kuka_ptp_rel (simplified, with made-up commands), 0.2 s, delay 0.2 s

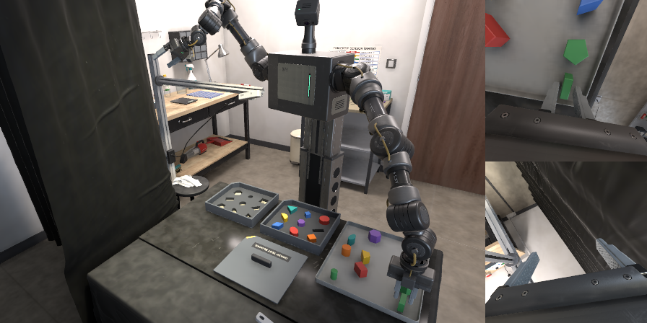R joints 161 32 -147 121 -81 -12 -130, 527 -471 657, 60 -62 -50, 80 44 41, 110. L joints 60 49 -115 23 -48 32 95, 444 698 47, 0 -1 -100, -24 97 -1, 28. Torso joints 859. Base. Camera 1201 874 815, -58 -69 -43, -75 66 -4

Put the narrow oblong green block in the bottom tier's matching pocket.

R: PTP_REL {A1 -0.27, A2 -0.01, A3 -0.06, A4 0.01, A5 0.07, A6 -0.20, A7 0.16}
L: PTP_REL {A1 -0.43, A2 -0.63, A3 -0.87, A4 -1.13, A5 0.65, A6 1.09, A7 0.57}
SET_torso({t1 1.5})
